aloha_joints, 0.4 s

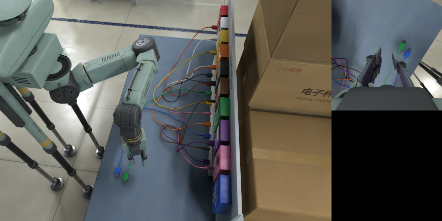R joints -34 99 73 125 -103 -90 -25, 567 -225 119, 6 -16 -99, -93 -37 0, 28. Torso joints 615. Base. Camera 718 -568 975, -7 56 -82, 99 13 0
[-0.592, 1.723, 1.281, 2.176, -1.792, -1.564, -0.437, 0.23, 0.615, 0.000, 0.000, 0.000]

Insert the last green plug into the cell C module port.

[-0.544, 1.659, 1.342, 2.285, -1.738, -1.513, -0.275, 0.23, 0.614, 0.000, 0.000, 0.000]
